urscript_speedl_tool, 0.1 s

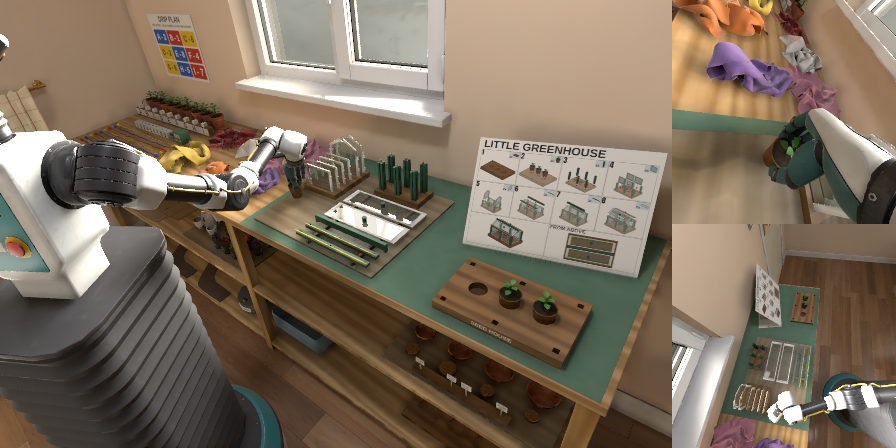R -244 724 1283, 0 100 0, -30 0 95, 43, tips 15 16 124, 21 73 126, 4 75 126, -12 68 122, -28 70 109. Base. Camera 1555, -7 58 81, 99 13 0

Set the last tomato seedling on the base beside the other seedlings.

speedl(in_tool([-0.032, -0.124, -0.080, -0.01, -0.01, -0.16]), a=5)
rq_move(180)
set_thumb([0.000, 0.000, 0.000])
set_index([0.000, 0.000, 0.000])
set_middle([0.000, 0.000, 0.000])
set_ring([0.000, 0.000, 0.000])
set_little([0.000, 0.000, 0.000])
set_base([0.000, 0.000, 0.00])
